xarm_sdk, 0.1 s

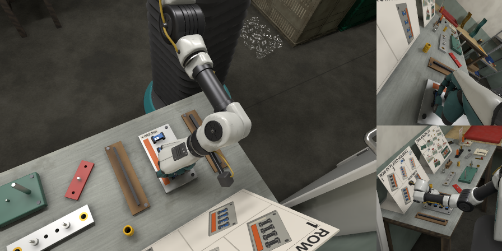R 470 -490 21, 0 1 -100, -42 -91 0, 0, tips 18 35 106, 19 55 108, 7 44 68, -10 41 61, -22 40 55. Base. Camera 625 -629 684, -33 35 -88, 62 78 8
arm.set_servo_cartesian([469.7, -490.1, 21.4, -179.8, 0.4, -24.8])
arm.set_gripper_position(0)
arm.move_thumb(17.8, 34.7, 105.9)
arm.move_index(19.3, 54.9, 108.0)
arm.move_middle(6.6, 43.8, 68.4)
arm.move_ring(-9.9, 41.1, 60.8)
arm.move_little(-21.7, 40.4, 55.4)
base.move(0.0, 0.0, 0.0)

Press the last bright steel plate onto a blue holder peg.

arm.set_servo_cartesian([469.6, -490.0, 21.1, -179.8, 0.4, -24.8])
arm.move_thumb(18.2, 36.7, 104.8)
arm.move_index(19.6, 52.5, 106.8)
arm.move_middle(6.6, 43.9, 69.0)
arm.move_ring(-9.9, 40.8, 60.8)
arm.move_little(-21.4, 40.4, 55.4)
